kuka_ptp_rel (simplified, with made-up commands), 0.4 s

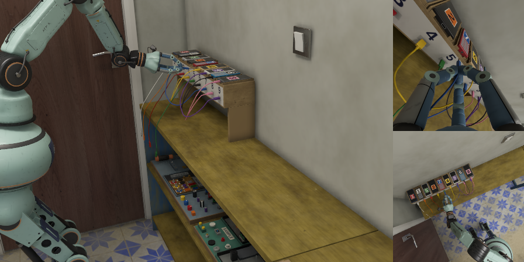R joints -26 38 106 50 -55 35, 650 156 1005, 93 -23 -29, -7 -88 48, 0, tips 0 -8 148, 6 2 147, -7 4 149. Torso joints 277. Base. Camera -34 -1595 1460, 37 85 -37, 91 -41 -5

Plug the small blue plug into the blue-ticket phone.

PTP_REL {A1 1.23, A2 4.48, A3 2.27, A4 -12.10, A5 -12.73, A6 9.58}
